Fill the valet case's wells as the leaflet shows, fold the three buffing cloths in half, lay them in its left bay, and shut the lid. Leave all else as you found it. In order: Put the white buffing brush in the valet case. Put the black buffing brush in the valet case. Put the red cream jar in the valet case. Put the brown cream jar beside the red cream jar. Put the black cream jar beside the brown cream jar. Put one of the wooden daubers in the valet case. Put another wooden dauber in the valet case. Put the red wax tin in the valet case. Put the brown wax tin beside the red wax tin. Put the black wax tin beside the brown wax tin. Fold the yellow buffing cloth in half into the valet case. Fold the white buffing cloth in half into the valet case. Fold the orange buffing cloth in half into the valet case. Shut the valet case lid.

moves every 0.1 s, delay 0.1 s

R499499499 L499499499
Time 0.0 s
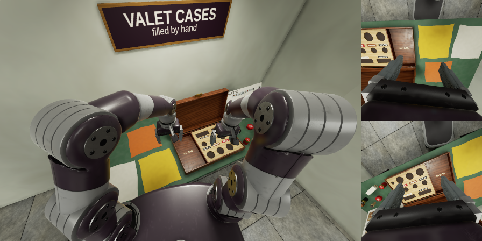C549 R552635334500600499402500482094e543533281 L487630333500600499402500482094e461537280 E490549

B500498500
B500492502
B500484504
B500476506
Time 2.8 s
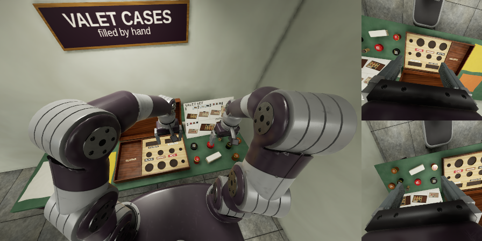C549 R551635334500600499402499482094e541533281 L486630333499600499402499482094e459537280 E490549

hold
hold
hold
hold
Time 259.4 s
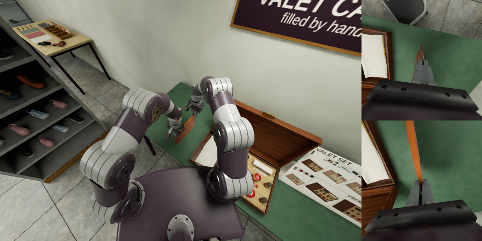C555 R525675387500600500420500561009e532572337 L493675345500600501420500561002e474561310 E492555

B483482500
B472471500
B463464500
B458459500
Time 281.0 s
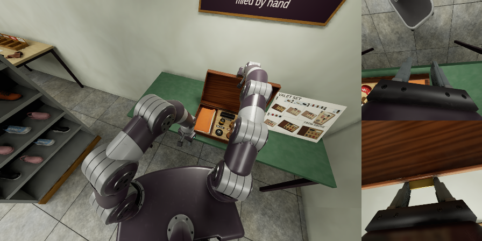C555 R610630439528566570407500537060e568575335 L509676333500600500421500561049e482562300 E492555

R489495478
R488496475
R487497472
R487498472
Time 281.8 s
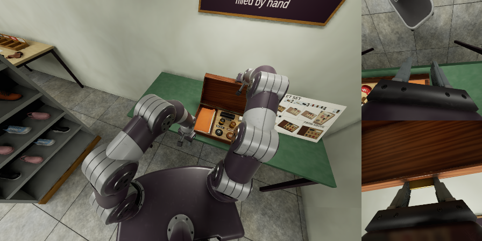C555 R602628421528565570407500537060e562558322 L508676333500600500421500561049e482562301 E492555

R487504473
R487505473
R487506474
R488507474
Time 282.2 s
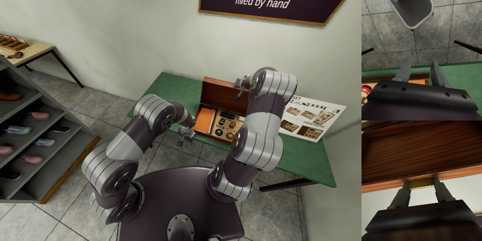C555 R598629410528565571407500537060e559553315 L508676334500600500421500561049e482562301 E492555

R488508475
R488509475
R489509478
R490508482
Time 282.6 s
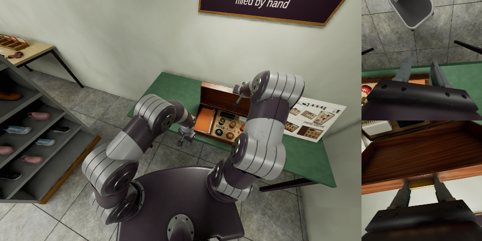C555 R594632400528565571407500537060e557549309 L508676334500600500421500561049e482562301 E492555

R492507487
R494505491
R495503494
R496502498
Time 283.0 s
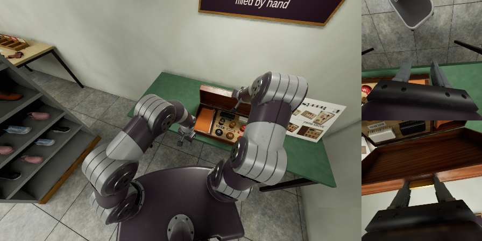C555 R592634395528566570407500537060e556548307 L508676334500600500421500561049e482562302 E492555

hold
hold
R496503497
R495505493498500501500
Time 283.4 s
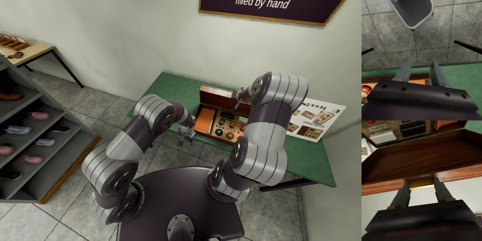C555 R592634394528566570407500537060e556548307 L508676334500600500421500561049e482562302 E492555

R493508489
R492510486
R491512482
R490515479
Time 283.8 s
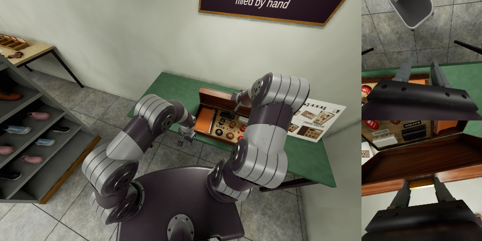C555 R590637390527566570407500537060e556548305 L509676334500600500421500561049e482562302 E492555

R489516478
R489517478
R490517479
R490518480
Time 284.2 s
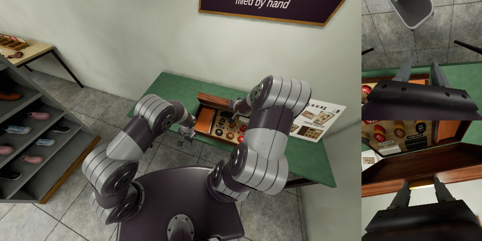C555 R587643381527567569407500537060e555548302 L509676334500600500421500561049e482562301 E492555

R490519480
R490520481
R491520482
R491521482
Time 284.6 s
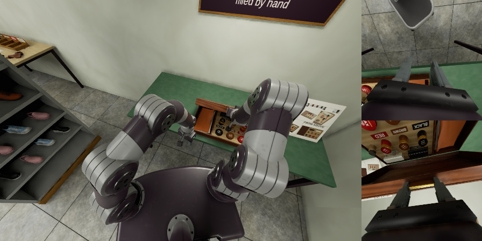C555 R583650373527567569407500537060e555550302 L509676334500600500421500561049e482562302 E492555

R491522483
R491522484
R492522484
R492523485
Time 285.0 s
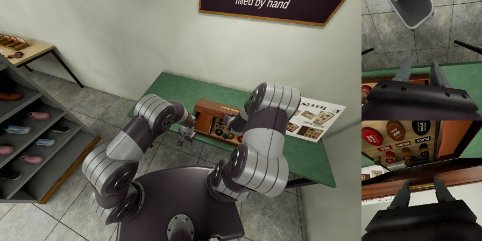C555 R581659366527567569407500537060e556555305 L509676334500600500421500561049e483562302 E492555

R492523486499501500500
R493523486
R493524487
R493524487
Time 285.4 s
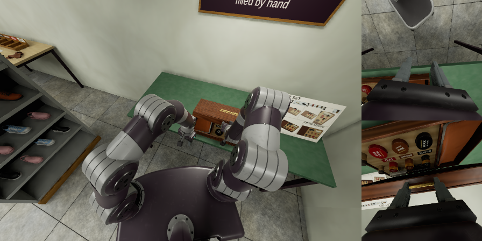C555 R578669360527567569407500537060e558562309 L509676334500600500421500561049e482562302 E492555

R493525488
R494525489
R494525491
R495525492
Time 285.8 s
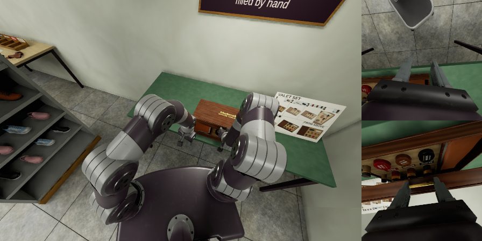C555 R577678356527567569407500537060e560572314 L509676334500600500421500561049e482562302 E492555

R496523493
R496519495
R497514497
R497509498
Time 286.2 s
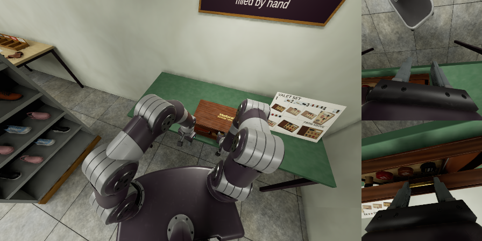C555 R575689352527567569407500536060e562582317 L509676334500600500421500561049e483562301 E492555

R498505499
hold
hold
hold
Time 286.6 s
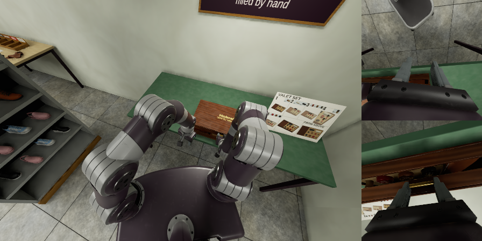C555 R575692351527567569407500536060e562585318 L509676334500600500421500561049e483562301 E492555

R499500501
R499502501
R500504501
R500505501
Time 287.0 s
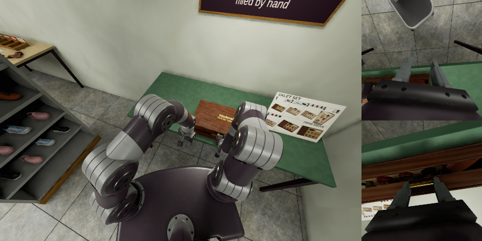C555 R575693351527567569407500536060e562585318 L509676334500600500421500561049e483562302 E492555

R500505501
R500505501
R500506501
R500506501
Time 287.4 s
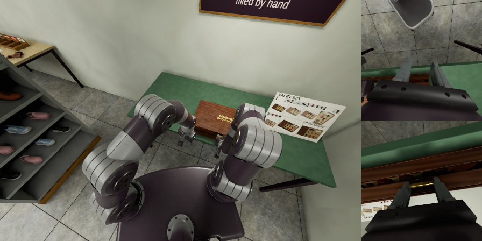C555 R575695351527567569407500536060e563588319 L509676334500600500421500561049e483562302 E492555

R500505502
R500505502
R500505502
R500505502
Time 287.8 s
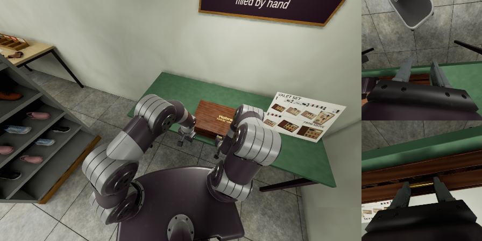C555 R575698351527567569407500536060e563590320 L509676334500600500421500561049e483562302 E492555

R500505502
R500505502
R500505502
R499499500500500500500
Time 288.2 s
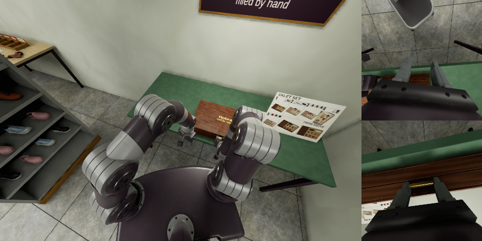C555 R575700351527567569407500536060e563593320 L509676334500600500421500561049e483562302 E492555

R500499501499501500500
hold
hold
hold
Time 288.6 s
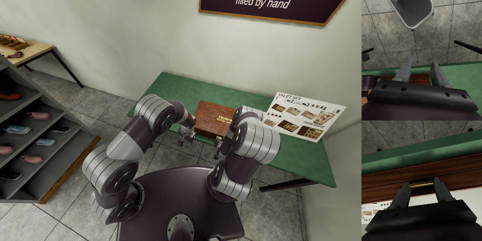C555 R575700350527567569407500536060e563592320 L509676334500600500421500561049e483562301 E492555

hold
R500500502
hold
R501502502
R501503502
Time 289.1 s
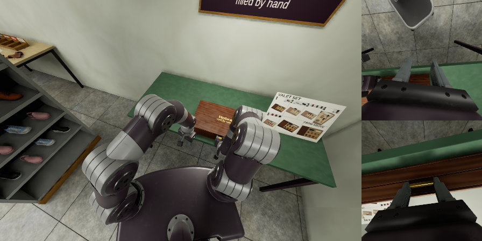C555 R575700351527567569407500537060e563592320 L509676334500600500421500561049e483562302 E492555

R501504502
hold
R500505502499501500500
R500506502
hold
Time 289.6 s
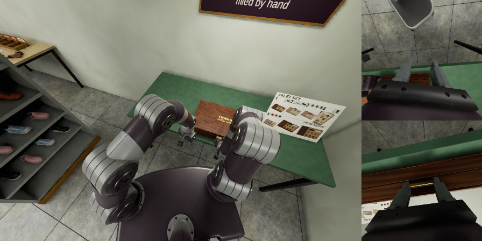C555 R575700351527567569407500537060e564593320 L509676334500600500421500561049e483562302 E492555

hold
hold
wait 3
R501504502 L500500501500500500540
R501501502498501500520 L500500501500500500540
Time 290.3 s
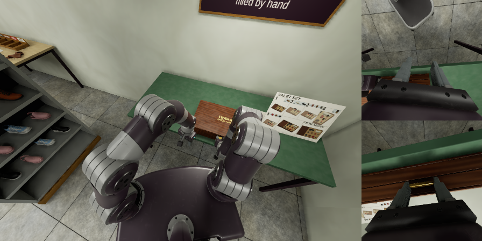C555 R575700351527567569407500537060e564593321 L509676334500600500421500561049e483562302 E492555

L500500501500500500530
R500501503499501500500
hold
R501498502500501500514
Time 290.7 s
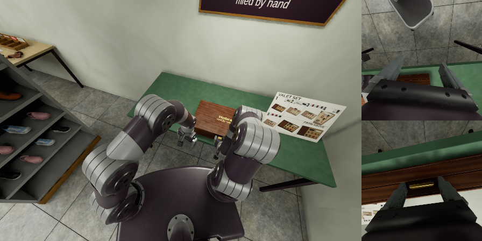C555 R575700350527568568407500537080e563593320 L509676334500600500421500561094e483562301 E492555

hold
R501498502
R500495499
R498490496
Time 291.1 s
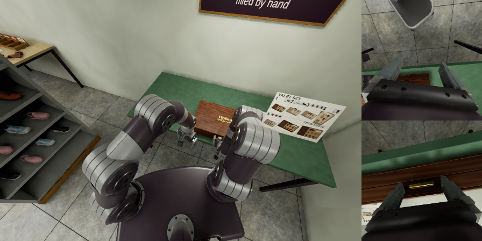C555 R575700350527568568407500537094e563592320 L509676334500600500421500561094e483562302 E492555

R496485491 L499499499
R494481487
R495474486497501501500
R495469488494501503500
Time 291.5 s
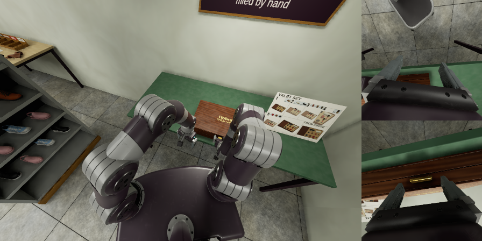C555 R573695347527568568407500537094e562587318 L509676334500600500421500561094e483562301 E492555

R495466490492500504500
R495465491491500504500
R496464491491500503500
R496465491491500503500
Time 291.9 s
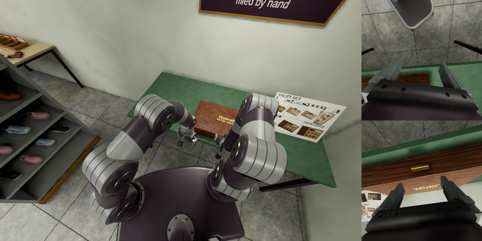C555 R572681343524576560407500538094e559568311 L509676334500600500421500561094e483562301 E492555

R496469492492500503500
R496474493493500503500
R497481494495500502500e495477487 Le500501500
R498486496496500502500
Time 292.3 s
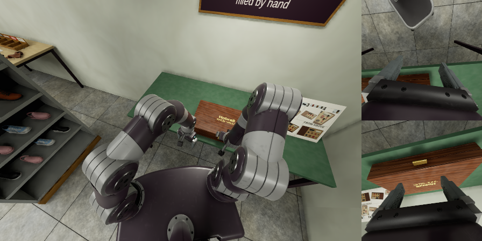C555 R570668340521583551408500538094e554551301 L509676334500600500421500561094e483562301 E492555

R498492498
hold
hold
hold
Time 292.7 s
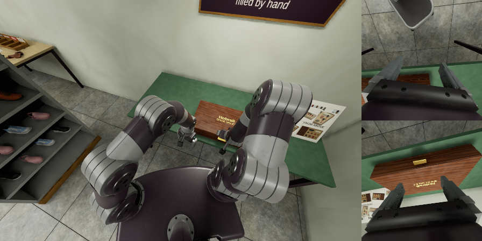C555 R570666339519586548408500538094e553548299 L509677334500600500421500561094e483563301 E492555

hold
hold
hold
hold
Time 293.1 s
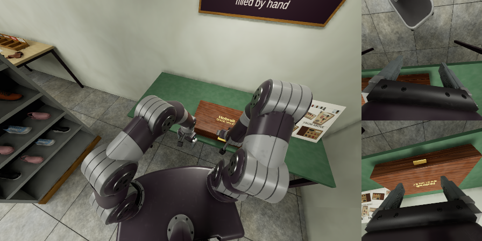C555 R570666339519586548408500538094e553548299 L509677334500600500421500561094e483563301 E492555

hold
hold
hold
hold
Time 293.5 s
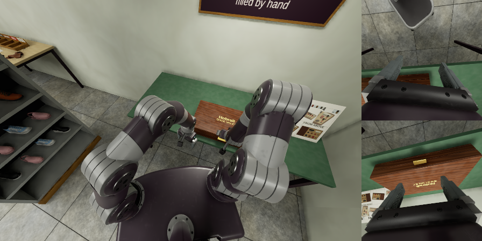C555 R570666339519586548408500538094e553548299 L509677334500600500421500561094e483563301 E492555

done
